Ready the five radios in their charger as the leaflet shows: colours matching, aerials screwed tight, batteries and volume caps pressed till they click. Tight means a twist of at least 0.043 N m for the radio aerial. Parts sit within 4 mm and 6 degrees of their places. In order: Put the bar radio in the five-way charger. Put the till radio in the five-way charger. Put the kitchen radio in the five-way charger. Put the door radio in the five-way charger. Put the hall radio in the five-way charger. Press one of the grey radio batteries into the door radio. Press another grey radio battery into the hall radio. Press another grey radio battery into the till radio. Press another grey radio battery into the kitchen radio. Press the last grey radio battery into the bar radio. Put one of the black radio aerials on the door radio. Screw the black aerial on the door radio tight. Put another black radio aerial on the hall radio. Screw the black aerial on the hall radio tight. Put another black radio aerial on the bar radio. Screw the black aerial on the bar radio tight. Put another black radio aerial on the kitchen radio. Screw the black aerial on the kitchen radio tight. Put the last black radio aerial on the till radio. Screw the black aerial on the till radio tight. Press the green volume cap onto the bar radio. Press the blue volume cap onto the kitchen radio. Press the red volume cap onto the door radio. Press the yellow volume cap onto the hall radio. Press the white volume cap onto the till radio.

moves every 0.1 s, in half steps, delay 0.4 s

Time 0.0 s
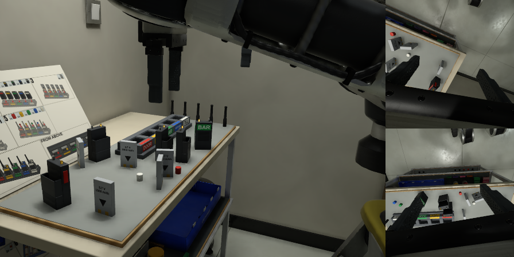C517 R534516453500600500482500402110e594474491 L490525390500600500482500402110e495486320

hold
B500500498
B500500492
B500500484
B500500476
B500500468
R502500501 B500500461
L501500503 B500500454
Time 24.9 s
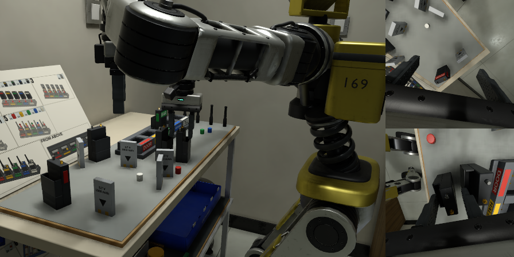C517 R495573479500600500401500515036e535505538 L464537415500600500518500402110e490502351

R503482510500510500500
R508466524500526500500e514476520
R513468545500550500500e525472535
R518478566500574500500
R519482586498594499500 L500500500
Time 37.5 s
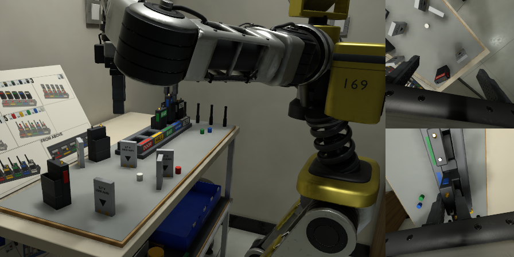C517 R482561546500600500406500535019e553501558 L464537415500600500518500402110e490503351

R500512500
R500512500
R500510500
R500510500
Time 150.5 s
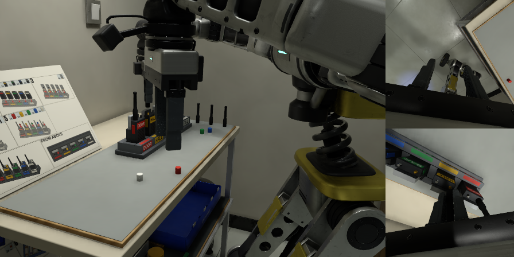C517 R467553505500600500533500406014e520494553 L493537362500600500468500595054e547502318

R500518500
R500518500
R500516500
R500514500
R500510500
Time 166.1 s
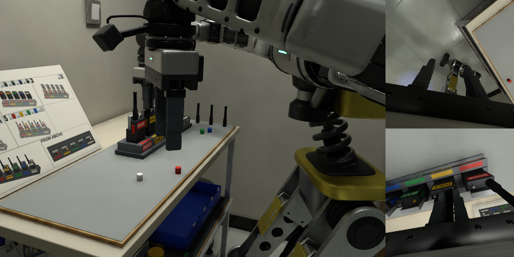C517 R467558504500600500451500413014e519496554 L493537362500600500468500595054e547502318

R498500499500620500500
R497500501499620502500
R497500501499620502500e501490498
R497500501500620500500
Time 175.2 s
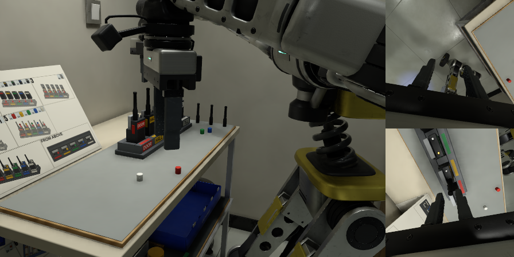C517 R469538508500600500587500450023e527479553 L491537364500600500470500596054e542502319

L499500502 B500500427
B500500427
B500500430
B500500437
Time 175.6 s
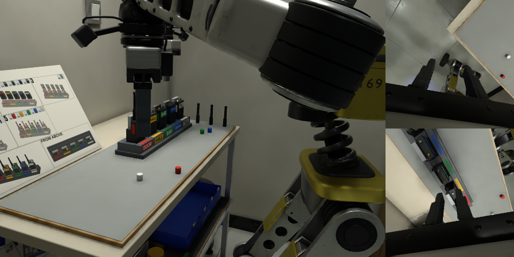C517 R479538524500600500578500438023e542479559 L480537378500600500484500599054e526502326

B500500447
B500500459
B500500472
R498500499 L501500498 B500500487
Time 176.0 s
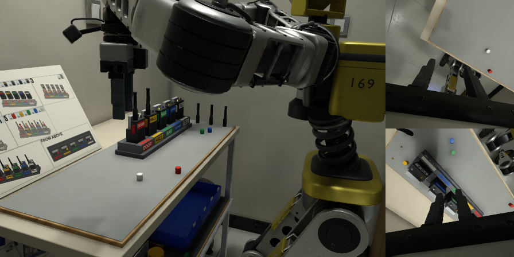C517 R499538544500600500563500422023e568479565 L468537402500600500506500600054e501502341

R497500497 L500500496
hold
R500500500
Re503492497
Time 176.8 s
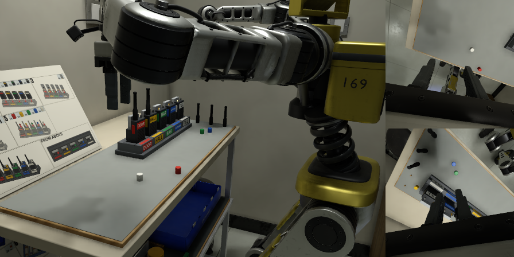C517 R513538554500600500552500415023e584479566 L464537417500600500519500598054e489502352

R498508510500472500511
R498518523500442500500
R495528537500418500500
R493534542500402500500
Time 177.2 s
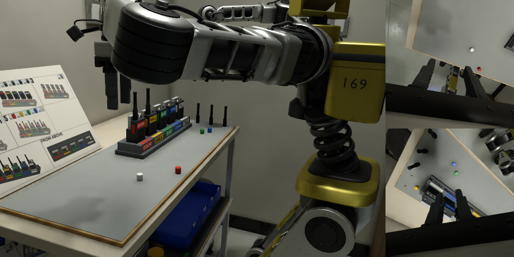C517 R513538554500600500552500415023e584478565 L464537417500600500519500598054e489503352

R494536545500392500500
R494534545500388500500e495524507
R494534545500386500500e496522505
R492536544502386501500e494522504
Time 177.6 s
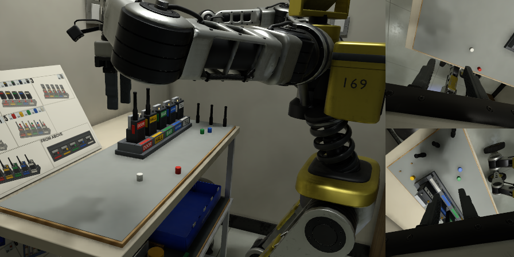C517 R512542560500600500585500447034e584482567 L464537417500600500520500598054e489503352

R494536545502388501500
R494534545500388500500
R494534545500388500500
R492536544499390502500
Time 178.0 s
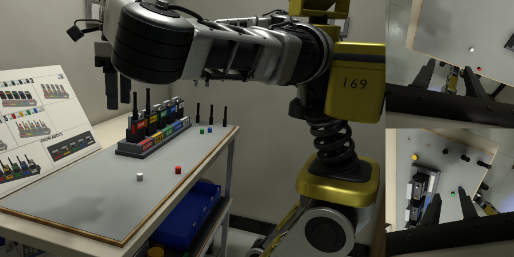C517 R511550570500600500596500527034e582488568 L464537417500600500520500598054e489503352

R492534540499398502500
R494532534502410501500
R497532526502434501500
R499534519500458500500
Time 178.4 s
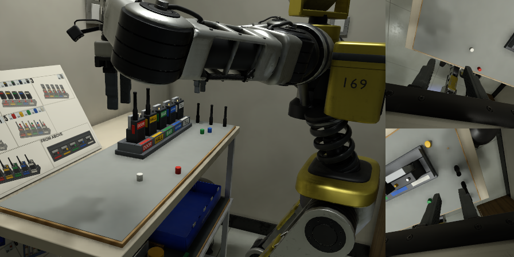C517 R509558580500600500536500593034e580495569 L464537417500600500519500598054e489503352

R499524508500478500500
hold
hold
hold
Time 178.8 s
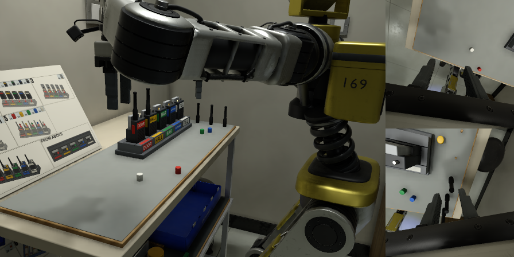C517 R508565586500600500489500599034e578499569 L464537417500600500519500598054e489503352

R502524501
R504552500e496514500
R502572501
R500574500
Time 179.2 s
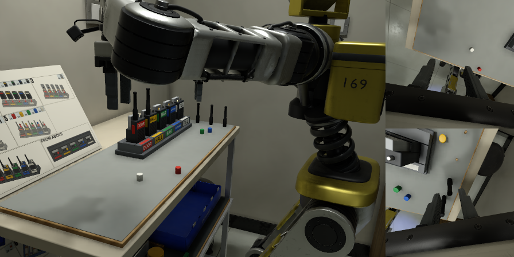C517 R508567586500600500483500598034e577500569 L464537417500600500519500598054e489503352

R500564500
R500546500
R500524500
hold
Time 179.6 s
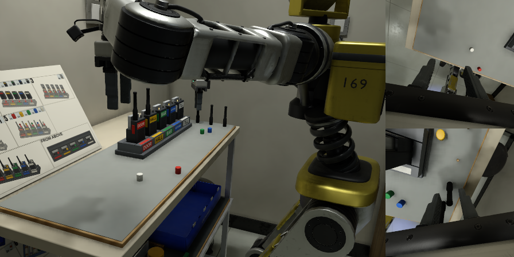C517 R509578587500600500483500599034e576503569 L464537417500600500519500598054e489502352

hold
R500500500500500500466
hold
hold
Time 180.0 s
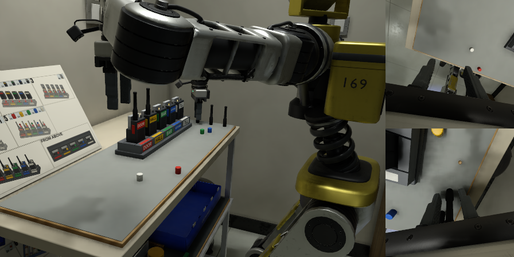C517 R509586587500600500483500599034e575508569 L464537417500600500520500598054e489502352

hold
hold
hold
R499472497500498500500
R496446492500492500500
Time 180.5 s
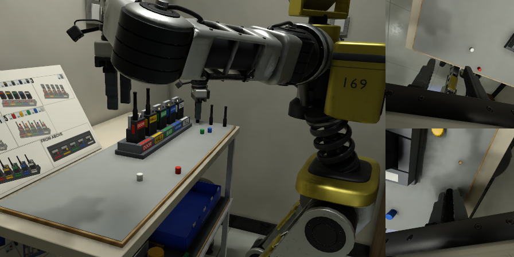C517 R509586586500600500483500599014e575508569 L464537417500600500519500598054e489502352

R487432478500470500500
R478432460500448500500
R469426446500430500500
R466422436500418500500
R464430431500412500500e473468486
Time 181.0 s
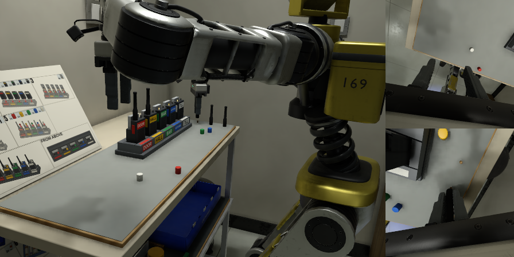C517 R508579585500600500478500598014e576506569 L464537417500600500519500598054e489502352

R462442430500410500500e468470482
R459458425498404499500e461480479
R456470422500398500500
R455480420500396500500
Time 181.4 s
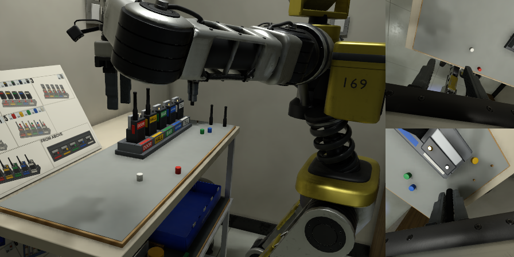C517 R501563573500600500430499572014e574499568 L464537417500600500519500598054e489502352

R457486420500394500500
R457486420500394500500
R457486420500396500500
R457488420500396500500
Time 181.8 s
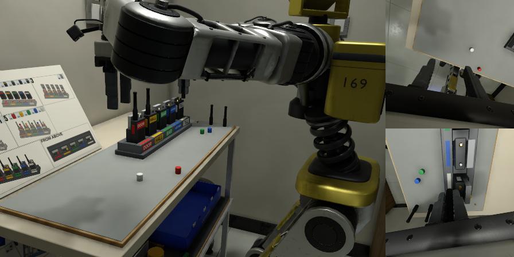C517 R492554557500600500400500507014e566495564 L464537417500600500520500598054e489502352

R456490422500398500500
R462492429500408500500e455498456
R469494440500424500500e465498462
R477506458499444502500e472500471
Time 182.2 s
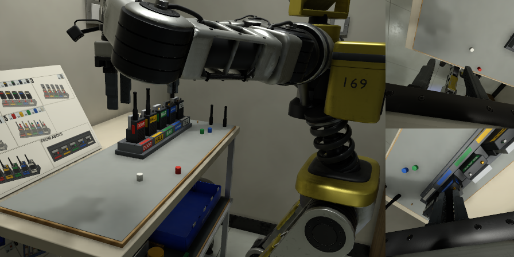C517 R482551538500600500431500427014e552495555 L464537417500600500519500598054e489502352

R486518476499464502500e481506482
R493516489500482500500e492510493
hold
R500500500
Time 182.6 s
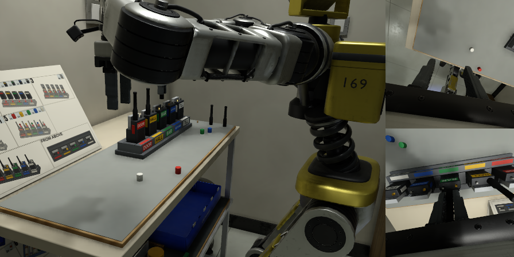C517 R475550525500600500478500402014e545495548 L464537417500600500519500598054e489502352

hold
R500500500
R500508500
R500514500
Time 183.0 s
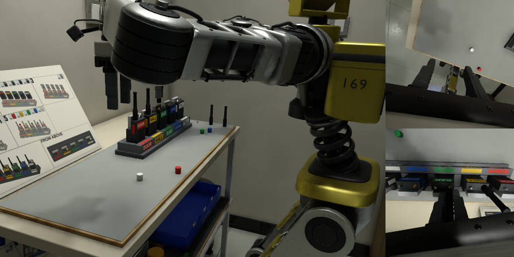C517 R474553523500600500490500401014e542496545 L464537417500600500519500598054e489503352

R500518500
R500518500
R500516500
R500514500
R500510500
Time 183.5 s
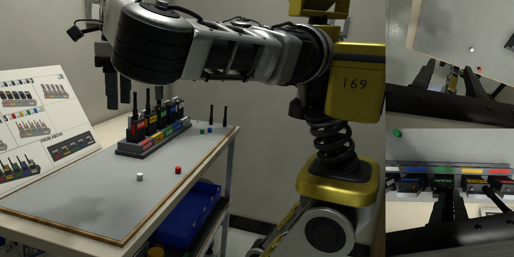C517 R474554523500600500490500401014e542497545 L464537417500600500519500598054e489503352

R500508500
hold
hold
R499506502500548500500
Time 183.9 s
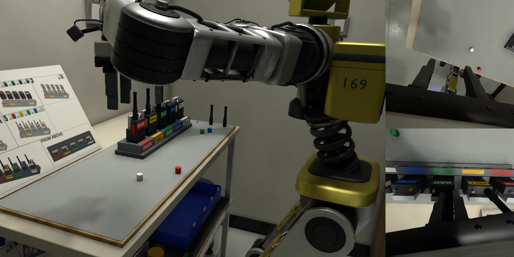C517 R474557523500600500490500401014e542498545 L464537417500600500519500598054e489503352

R497504501500598500500
R497504501500620500500
R500504500502614501500
R500504500502572501500
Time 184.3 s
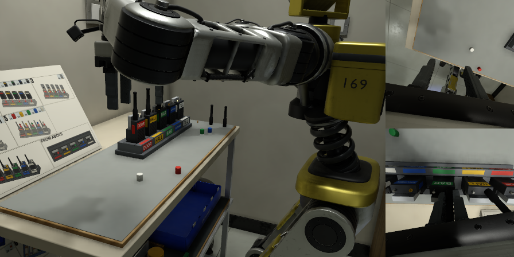C517 R474558523500600500486500401014e542499545 L464537417500600500520500598054e489503352

hold
R497504501500506500500
hold
hold
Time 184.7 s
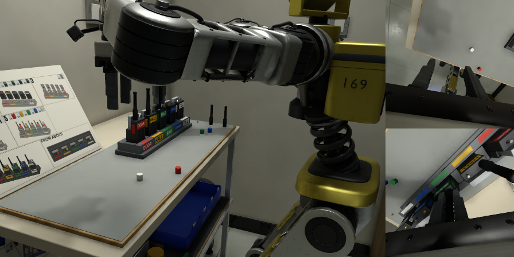C517 R474558523500600500419500441014e542498545 L464537417500600500519500598054e489503352

R499504502499546502500
R499504502499594502500
R497504501500614500500e500488496
R497504501500616500500
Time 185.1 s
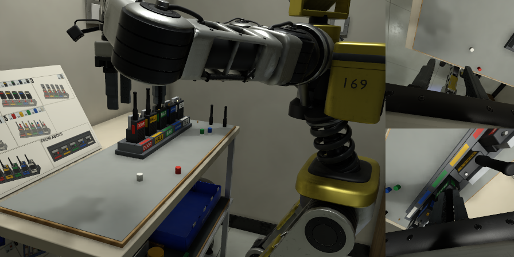C517 R474558523500600500416500445014e542498545 L464537417500600500519500598054e489503352

R497504501500616500500
R497502501499614502500
R497502501499616502500
R499502502499616502500
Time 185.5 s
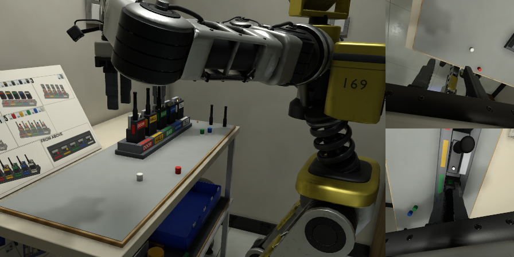C517 R474558523500600500400500507014e542496545 L464537417500600500520500598054e489503352

R497502501500616500500
R497502501500614500500e501488496
R499502502499614502500
R499502502499614502500
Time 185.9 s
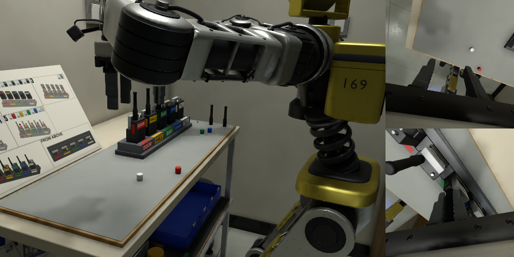C517 R474558523500600500448500585014e542494544 L464537417500600500519500598054e489503352

R499502502500614500500
R497502501500614500500
R499502502500614500500e498484493
R499502502500614500500
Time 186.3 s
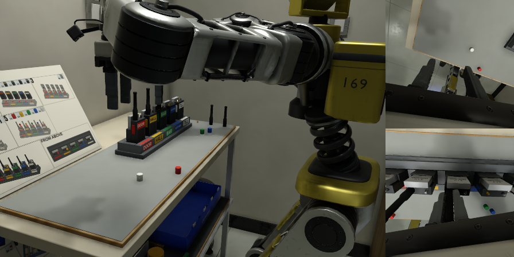C517 R474558523500600500520500598014e542493544 L464537417500600500519500598054e489502352

R500502500500614500500
R500502500502614501500
R500502500500614500500
R499502502500614500500
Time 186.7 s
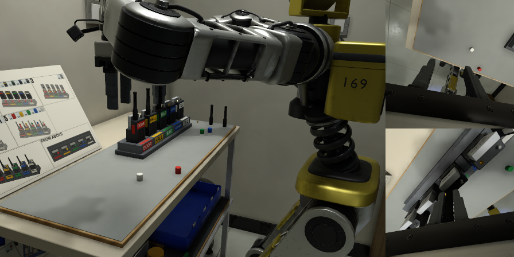C517 R474558523500600500591500541014e542489542 L464537417500600500520500598054e489502352

R497502501500614500500
R498502499500608500500
R500502500499568502500
R500502500499524502500
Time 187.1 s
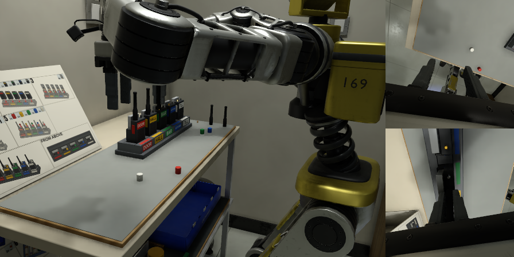C517 R474558523500600500595500469014e542487541 L464537417500600500519500598054e489502352

hold
R497502501500500500500
hold
hold
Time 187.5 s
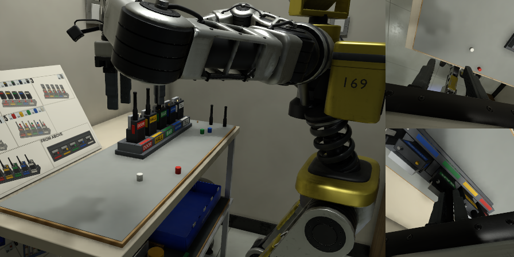C517 R474558523500600500559500419014e542485540 L464537417500600500519500598054e489502352

R499502502500498500510
hold
hold
hold
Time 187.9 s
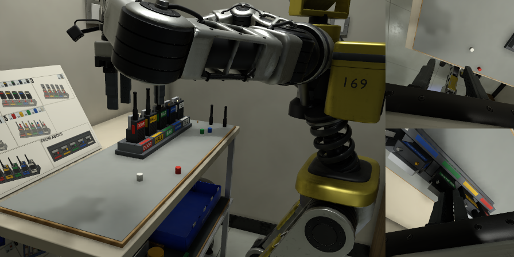C517 R474558523500600500559500419014e541485540 L464537417500600500519500598054e489502352

R499498497499492502500
R498498499499450502500
R500500500502406501500
R501502503502386501500e502510507
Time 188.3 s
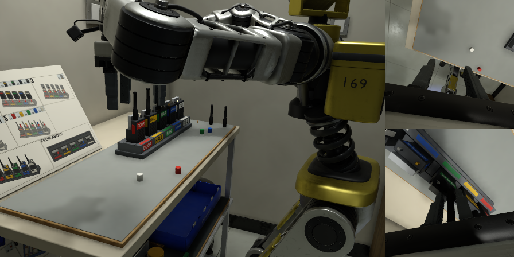C517 R474559524501600500559500419024e541485540 L464537417500600500519500598054e489502352

R500500500500380500500
R498500499500380500500
R498500499500380500500
R500500500500380500500
